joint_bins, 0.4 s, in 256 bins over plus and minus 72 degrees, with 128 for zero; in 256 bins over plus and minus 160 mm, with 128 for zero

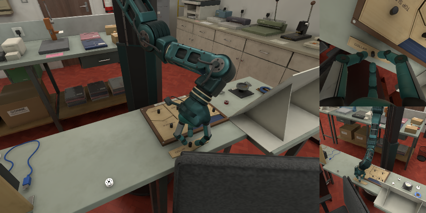R joints -62 39 49 -38 -100 -75, 361 396 44, 0 0 -100, -70 71 1, 29, tips 0 -23 152, 20 11 153, -19 11 153. Torso joints 777. Base. Camera 750 432 463, -75 -28 -60, -33 94 -3

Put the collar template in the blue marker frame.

128 130 117 128 135 134 21 128 134 128 123 125 128 133 125 128 128 128 128 128
